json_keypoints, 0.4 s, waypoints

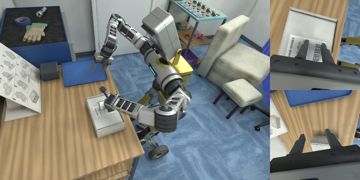R 408 -176 180, 42 3 -91, -90 -6 -42, 60. L 410 49 100, 4 -57 -82, -100 -7 0, 36. Base. Camera 535 647 902, -31 -61 -73, -93 35 10
{"right": {"points": [357.7, -179.7, 288.8, 444.4, -173.7, 196.8, 372.0, -178.6, 163.1]}, "left": {"points": [404.8, 117.3, 198.5, 381.9, 46.6, 100.2, 437.8, 50.5, 100.3]}, "base": [0.0, 0.0, 0.000]}

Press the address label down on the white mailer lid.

{"right": {"points": [358.2, -179.6, 288.3, 444.8, -173.6, 196.3, 372.4, -178.6, 162.6]}, "left": {"points": [402.1, 117.6, 188.2, 379.0, 46.9, 90.0, 434.9, 50.9, 90.0]}}
